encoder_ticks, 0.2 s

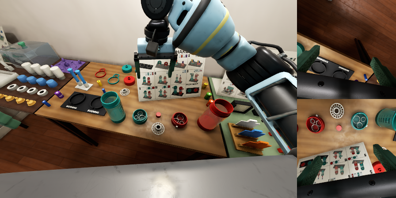R joints 113 14 -64 88 88 -115 74, 491 -45 283, 0 0 -100, 0 100 0, 110. L joints 80 90 -30 129 107 -110 41, 314 417 268, 0 0 -100, 1 100 0, 110. Torso joints 434. Base. Camera 175 -4 519, 63 -4 -77, -6 -100 0
3336,2202,1316,3048,3055,735,2889,110,2960,3075,1702,3512,3266,797,2514,110,434,0,0,2048

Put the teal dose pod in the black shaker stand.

3328,2204,1313,3048,3052,739,2887,110,3010,3010,1671,3491,3248,751,2545,110,437,0,0,2048
